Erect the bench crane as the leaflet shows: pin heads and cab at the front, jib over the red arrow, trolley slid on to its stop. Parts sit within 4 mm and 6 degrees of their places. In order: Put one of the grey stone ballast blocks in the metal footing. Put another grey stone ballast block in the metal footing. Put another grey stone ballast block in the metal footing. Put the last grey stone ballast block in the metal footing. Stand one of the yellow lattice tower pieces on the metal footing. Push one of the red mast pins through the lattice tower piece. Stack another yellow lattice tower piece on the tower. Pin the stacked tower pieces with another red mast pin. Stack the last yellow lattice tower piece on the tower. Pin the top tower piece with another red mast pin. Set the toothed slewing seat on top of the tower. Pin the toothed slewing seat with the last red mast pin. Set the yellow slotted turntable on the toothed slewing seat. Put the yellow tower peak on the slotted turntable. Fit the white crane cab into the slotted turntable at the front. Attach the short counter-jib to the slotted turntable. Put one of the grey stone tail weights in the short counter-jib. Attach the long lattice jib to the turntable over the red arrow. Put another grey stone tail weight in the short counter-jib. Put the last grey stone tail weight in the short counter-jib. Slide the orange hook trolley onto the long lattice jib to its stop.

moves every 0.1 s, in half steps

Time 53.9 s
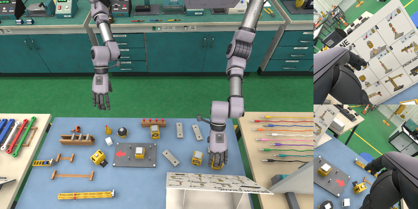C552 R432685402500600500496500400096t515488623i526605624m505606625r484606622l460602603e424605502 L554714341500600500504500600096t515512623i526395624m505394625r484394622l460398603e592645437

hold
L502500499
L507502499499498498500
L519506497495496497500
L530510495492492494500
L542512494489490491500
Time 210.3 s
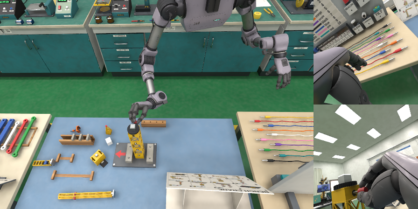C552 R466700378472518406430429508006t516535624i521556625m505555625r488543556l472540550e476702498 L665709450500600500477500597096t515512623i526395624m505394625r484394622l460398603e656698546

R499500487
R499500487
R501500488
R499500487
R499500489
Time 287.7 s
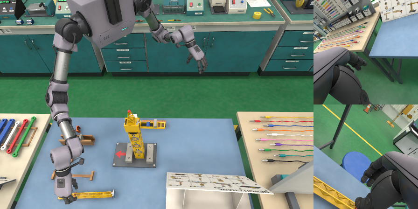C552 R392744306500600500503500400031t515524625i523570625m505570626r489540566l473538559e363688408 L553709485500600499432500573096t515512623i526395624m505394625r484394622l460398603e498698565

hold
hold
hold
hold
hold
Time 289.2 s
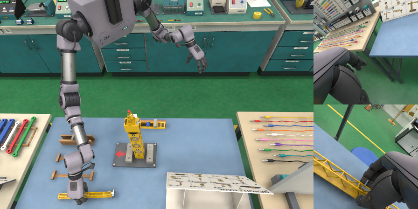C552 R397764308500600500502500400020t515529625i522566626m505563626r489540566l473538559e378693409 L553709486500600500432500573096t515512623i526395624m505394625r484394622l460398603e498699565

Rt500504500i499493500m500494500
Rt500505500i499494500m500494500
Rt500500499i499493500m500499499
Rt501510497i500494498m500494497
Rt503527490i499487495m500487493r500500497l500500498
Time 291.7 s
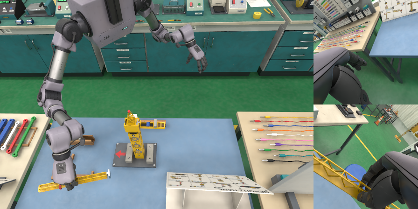C552 R404709310490599497523500403010t514533624i521559626m505559626r488542556l472539551e359680402 L553709486500600500432500573096t515512623i526395624m505394625r484394622l460398603e498698566

hold
R499500499
B500501499
B500507497
B500517492
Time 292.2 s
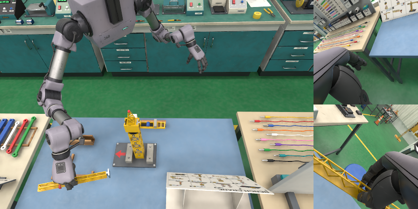C552 R403708311490599498522500402010t514533624i521559626m505559626r488542556l472539551e359680402 L554710486500600500433500574096t515512623i526395624m505394625r484394622l460398603e499698566

B501529486
B501541480
B502551475
B502559471
B503565468
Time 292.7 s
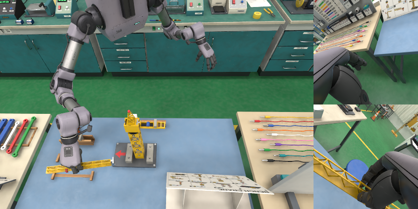C552 R406708329490599498514500401010t514533624i521559626m505559626r488542556l472539551e368680421 L570709491500600500439500579096t515512623i526395624m505394625r484394622l460398603e519699574

B503569466
B503568466
B503568466
B503565468
B502559471
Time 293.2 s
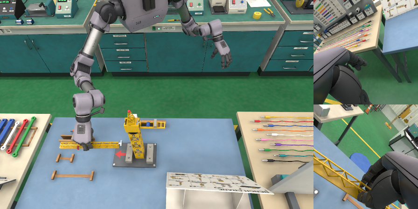C552 R413709354490599500502500400010t514533624i521559626m505559626r488542556l472539551e386680451 L596709496500600500449500586096t515512623i526395624m505394625r484394622l460398603e555699584

B501549476
B501540480
B501528486
B501516491
hold
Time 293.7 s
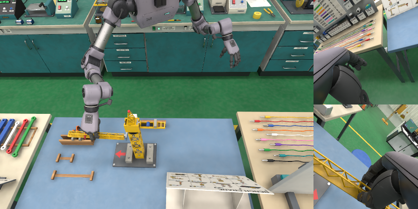C552 R417709366490599500497500400010t514533624i521559626m505559626r488542556l472539551e397680465 L607709497500600500454500589096t515512623i526395624m505394625r484394622l460398603e574698588

Rt508542477r500501500l500501500
hold
hold
hold
hold
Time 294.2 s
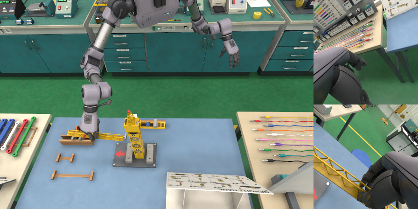C552 R417709365489599500497500400010t516533624i521559626m505558626r488543556l472540551e397680465 L606709497500600500453500589096t515512623i526395624m505394625r484394622l460398603e574698588

hold
R488484498
R476468498501500503500
R473438495
R482416495501502503500
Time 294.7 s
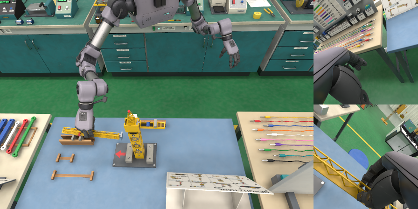C552 R412700365488599501497500400010t516533624i521559626m505558626r488543556l472540551e393675464 L606709497500600500454500589096t515512623i526395624m505394625r484394622l460398603e574698588

R489398494502502501500
R491392495
R496384495502500501500
R503382499
R520388502501500498500
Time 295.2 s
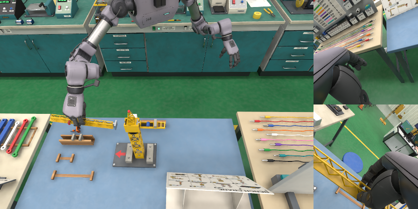C552 R412672364487599502496501400010t516533624i521559626m505558626r488543556l472540551e390663456 L606709497500600500453500589096t515512623i526395624m505394625r484394622l460398603e574698588

R534398505499500497500
R549438506497498496500
R554482505
R539516503
R518528501
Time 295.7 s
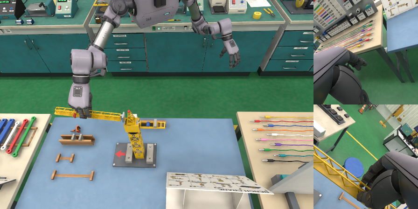C552 R422663365489599500497500400010t516533624i521559626m505558626r488543556l472540551e403666447 L607709497500600500453500589096t515512623i526395624m505394625r484394622l460398603e574699588

R502522501
hold
hold
hold
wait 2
R501502498500498500500
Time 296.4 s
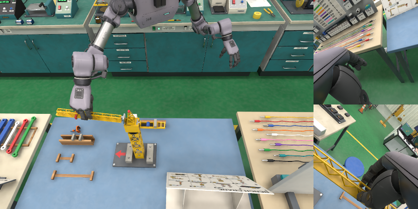C552 R422665365489599500497500400010t516533624i521559626m505558626r488543556l472540551e403667449 L606709497500600500454500589096t515512623i526395624m505394625r484394622l460398603e574698588

R503504499497494501500
R502506501496492503500
R502506501498492504500
Rt505542477i498476488m500479489
R501502498
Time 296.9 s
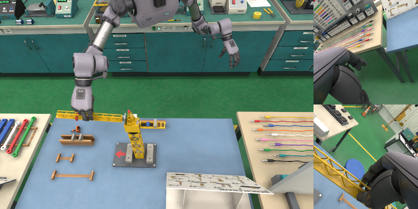C552 R423666365488599498502498400010t515533624i521559626m505558626r488543556l472540551e401668450 L606709497500600500454500589096t515512623i526395624m505394625r484394622l460398603e574698588

R500506500
R499510502
R500510500
R500510500
R500510500
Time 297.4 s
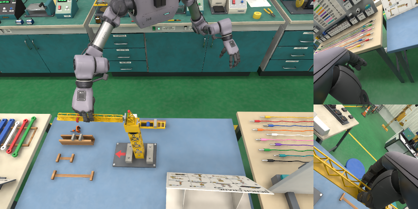C552 R423669365488599498502499400010t515533624i521559626m505558626r488543556l472540551e401668451 L606709497500600500454500589096t515512623i526395624m505394625r484394622l460398603e574698588

R500510500
R500510500
R500512500
R500510500
R498508499
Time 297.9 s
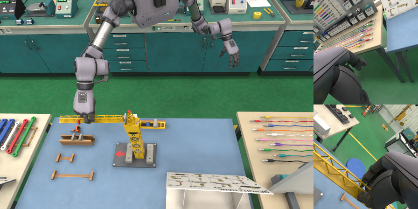C552 R423672365488599498502499400010t515533624i521559626m505559626r488543556l472540551e400669452 L606709497500600500454500589096t515512623i526395624m505394625r484394622l460398603e574698588

R498506499
R497508501
R497508501
R497508501t507542477m500478487
R500510500
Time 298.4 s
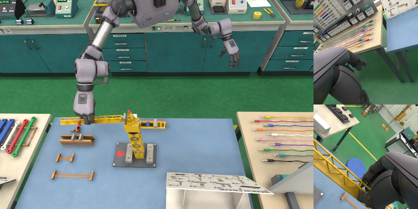C552 R422674365488599498502499400010t515533624i521559625m505559626r488543556l472540551e399669453 L606709497500600500454500589096t515512623i526395624m505394625r484394622l460398603e574698588

R500512500
R500514500
R500512500
R500512500499500502500
R500512500
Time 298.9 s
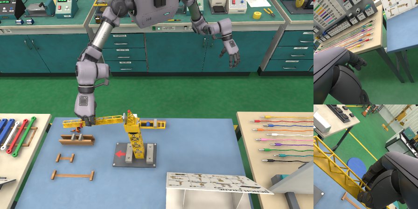C552 R422677365488599498502498400010t515533624i521558625m505559627r488543556l472540551e398670455 L606709497500600500454500589096t515512623i526395624m505394625r484394622l460398603e574698588

R500512500
R500512500500500500500
R500514500
R499514502
R499512502
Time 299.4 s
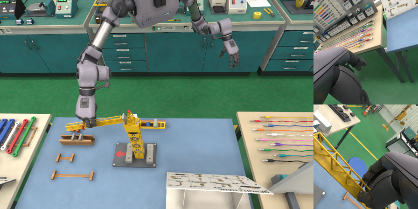C552 R422680365489599498502498400010t515533624i521558625m505559627r488543556l472540551e397671456 L606709497500600500454500589096t515512623i526395624m505394625r484394622l460398603e574698588

R500512500
R500512500
R500512500
hold
hold
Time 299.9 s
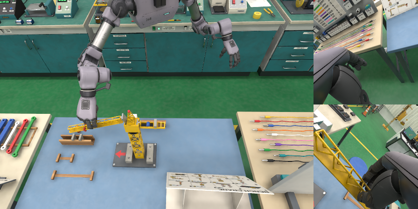C552 R422683365489599498502498400010t515533624i521558625m505559627r488543556l472540551e397672457 L606709497500600500453500589096t515512623i526395624m505394625r484394622l460398603e574698588

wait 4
R497500501
Rt508542477i498477489m500477486
hold
hold
R500488500
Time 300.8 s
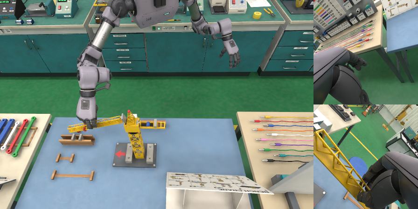C552 R422683365489599498502498400010t515533624i521558625m505558626r488543556l472540551e397672457 L606709497500600500454500589096t515512623i526395624m505394625r484394622l460398603e574698588

R500474500
R500464500
R500462500
R500464500
R501464498
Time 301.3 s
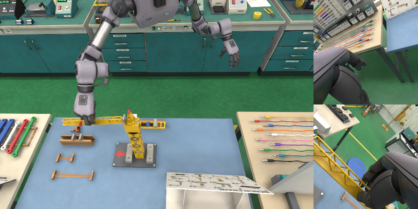C552 R422675365488599498502498400010t516533624i521559625m505558626r488543556l472540551e398669454 L606709497500600500454500589096t515512623i526395624m505394625r484394622l460398603e574698588

R501462498
R500462500
R500464500
R500470500
R500482500
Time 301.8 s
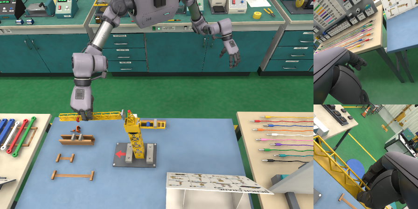C552 R422666365488599498502498400010t516533624i521559625m505558626r488543556l472540551e400667450 L606709497500600500453500589096t515512623i526395624m505394625r484394622l460398603e574698588

hold
hold
hold
R503500499501500503500
R503502499501500507500t505542477m500479487
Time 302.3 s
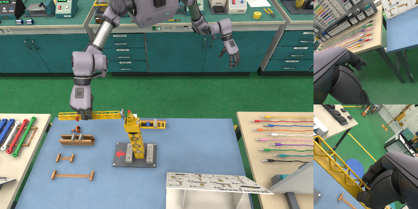C552 R422665365487599498502499400010t516533624i521559625m505558626r488543556l472540551e401667450 L606709497500600500454500589096t515512623i526395624m505394625r484394622l460398603e574698588

R504504500500498509500
R504504500499498511500
R503504499500498512500
R503502499500498512500
R503502499501498510500
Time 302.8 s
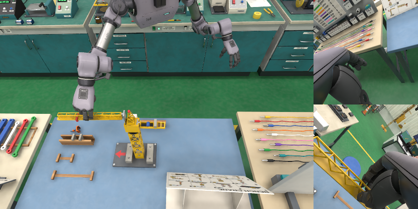C552 R423666365478597498504499400010t515533624i521558625m505558626r488543556l472540551e408670448 L607709497500600500453500589096t515512623i526395624m505394625r484394622l460398603e574699588

R503504499501500510500
R503504499500500512500
R504504500499498511500
R503502499500498509500
R501502498
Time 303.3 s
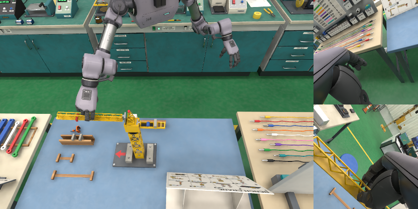C552 R423667365469595498505500400010t515533624i521558625m505558626r488543556l472540551e414673447 L606709497500600500453500589096t515512623i526395624m505394625r484394622l460398603e574699588

R501504498
R500508500
R499510502
R500510500
R500510500
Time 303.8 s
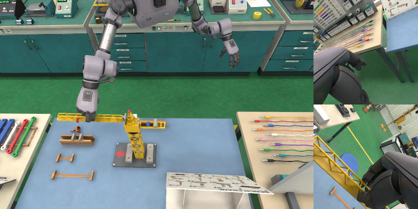C552 R423669365469595498505500400010t515533624i521558625m505558626r488543556l472540551e414674448 L606709497500600500454500589096t515512623i526395624m505394625r484394622l460398603e574698588

R500512500
R500512500
R500510500
R500510500
R498510499
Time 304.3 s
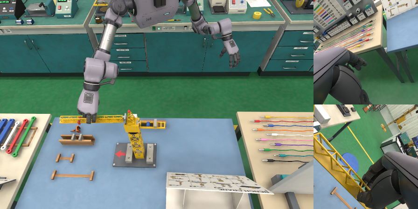C552 R423672365470595498505500400010t515533624i521558625m505558626r488543556l472540551e413675449 L606709497500600500454500589096t515512623i526395624m505394625r484394622l460398603e574698588

R498508499
R497508501
R497508501
R497508501
R498508499
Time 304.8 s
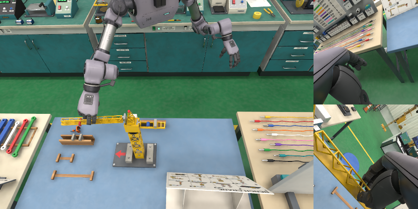C552 R423674365470595498505500400010t515533624i521558625m505558626r488543556l472540551e412676450 L606709497500600500453500589096t515512623i526395624m505394625r484394622l460398603e574698588

R500510500
R500512500
R500512500
R500512500
R499512502
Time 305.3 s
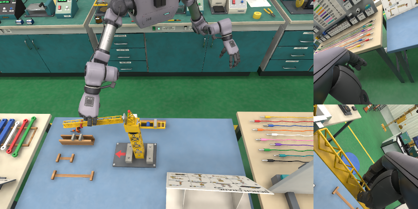C552 R423677365470595498505500400010t515533624i521558625m505558626r488543556l472540551e411677452 L606709497500600500454500589096t515512623i526395624m505394625r484394622l460398603e574698588

R499514502
R500514500
R500514500
R500512500
R500512500
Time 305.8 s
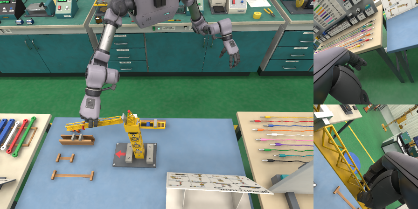C552 R422680365470595498505500400010t515533624i521558625m505558626r488543556l472540551e411678453 L606709497500600500453500589096t515512623i526395624m505394625r484394622l460398603e574698588

R500512500
R500512500
R500512500
R500510500
R499506502
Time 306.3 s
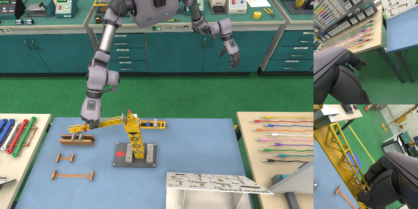C552 R423683365470595498505500400010t515533624i521558625m505558626r488543556l472540551e411679454 L606709497500600500453500589096t515512623i526395624m505394625r484394622l460398603e574698588

hold
hold
R498500499
R498492499
R500480500
R500468500
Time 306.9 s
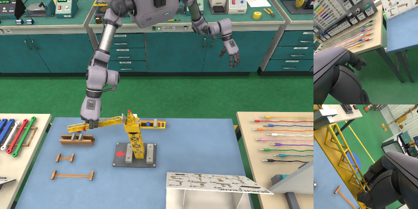C552 R422682365470595498505500400010t515533624i521558625m505558626r488543556l472540551e411679454 L606709497500600500454500589096t515512623i526395624m505394625r484394622l460398603e574698588

R500464500
R500462500
R500462500
R501462498
R501462498
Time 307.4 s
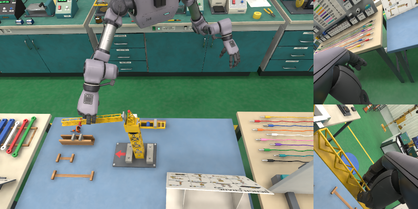C552 R422672365469595498505500400010t515533624i521558625m505558625r488543556l472540551e412675450 L606709497500600500454500589096t515512623i526395624m505394625r484394622l460398603e574698588

R500464500
R500466500
R500474500
hold
hold
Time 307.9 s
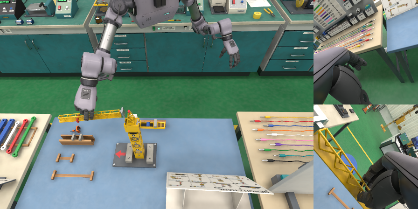C552 R423665365469595498505500400010t515533624i521558625m505558625r488543556l472540551e414672446 L606709497500600500454500589096t515512623i526395624m505394625r484394622l460398603e574698588

hold
hold
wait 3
R503500499499500502500
R503500499499500506500
R504502500500502509500
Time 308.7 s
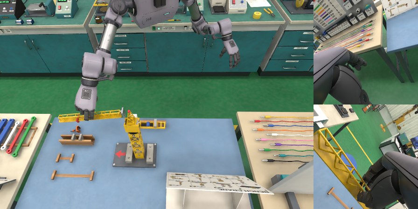C552 R423666365468595498505499400010t515533624i521558625m505558625r488543556l472540551e415673446 L606709497500600500454500589096t515512623i526395624m505394625r484394622l460398603e574698588

R504502502499502511500
R502502501499502511500
R503502499499502511500
R503502499499502511500
R504502500499500511500
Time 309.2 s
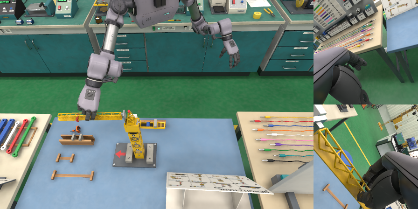C552 R423666365459591498503499400010t515533624i521558625m505558626r488543556l472540551e422676446 L606709497500600500453500589096t515512623i526395624m505394625r484394622l460398603e574699588

R502502501499500511500
R502504501500502509500
R503502499500502509500
R504502500499502511500
R503502499500500509500
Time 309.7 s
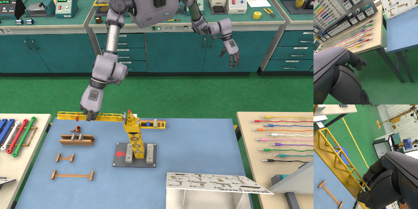C552 R424667365451587498502498400010t515533624i521558625m505558625r488543556l472540551e427678446 L606709497500600500453500589096t515512623i526395624m505394625r484394622l460398603e574699588

hold
R500504500
R500508500
R500510500
R500510500t507542476m500479488
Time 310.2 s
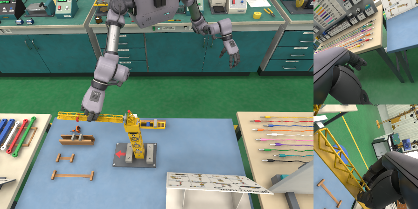C552 R424669365450586498503499400010t515533624i521558625m505558625r488543556l472540551e428679447 L606709497500600500454500589096t515512623i526395624m505394625r484394622l460398603e574698588

R500510500
R500512500
R500512500
R500512500
R500510500
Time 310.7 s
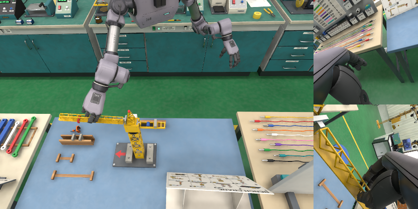C552 R424672365450586498502499400010t515533624i521558625m505558626r488543556l472540551e427680449 L606709497500600500454500589096t515512623i526395624m505394625r484394622l460398603e574698588

R500508500
R498506499
R498506499
R497508501
R499508502
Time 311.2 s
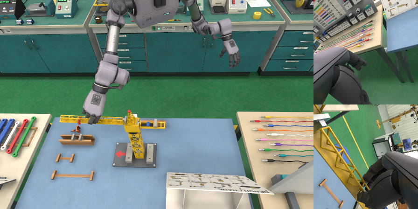C552 R423674365450586498503499400010t515533624i521558625m505558626r488543556l472540551e426681450 L606709497500600500453500589096t515512623i526395624m505394625r484394622l460398603e574698588

R499508502
R500510500
R498512499
R500512500
R500512500
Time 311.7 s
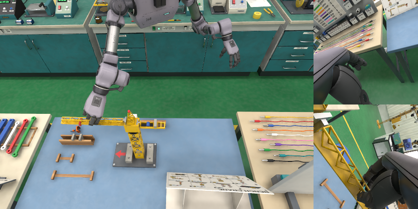C552 R423676365450586498503499400010t515533624i521558625m505558626r488543556l472540551e425682451 L606709497500600500454500589096t515512623i526395624m505394625r484394622l460398603e574698588

R500512500
R500512500
R498510499
R500510500
R500512500
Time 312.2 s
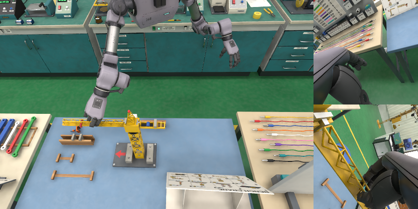C552 R423679365450586498502499400010t515533624i521558625m505558626r488543556l472540551e425683452 L606709497500600500454500589096t515512623i526395624m505394625r484394622l460398603e574698588

R500512500
R500512500
R500512500
R500512500
R500508500
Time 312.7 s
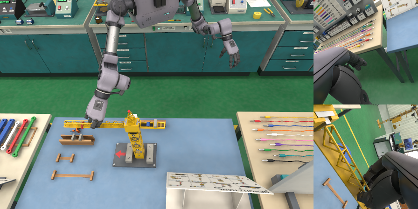C552 R423683365450587498502499400010t515533624i521558625m505558626r488543556l472540551e424685454 L606709497500600500454500589096t515512623i526395624m505394625r484394622l460398603e574698588

R500504500499500502500
hold
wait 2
Rt503523492i499488496m500489495
R500498500t499500500i500499500m500499500
Rt500499500i500501500m500501500
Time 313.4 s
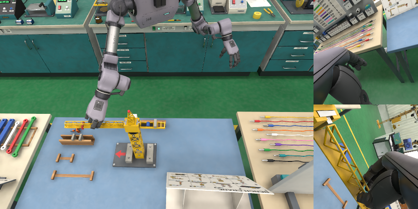C552 R423683365450586497502498400013t515531625i522559626m505559627r488543556l472540551e424685454 L606709497500600500453500589096t515512623i526395624m505394625r484394622l460398603e574698588

hold
Rt500501499i500501499m500501499
R500496500t500500499
R500480500t500496500i500505500m500505500
R498460504t500497500m500504500r500499503l500499502
R490442518496502503500t500496500i501506500m500506499r500499505l500499504
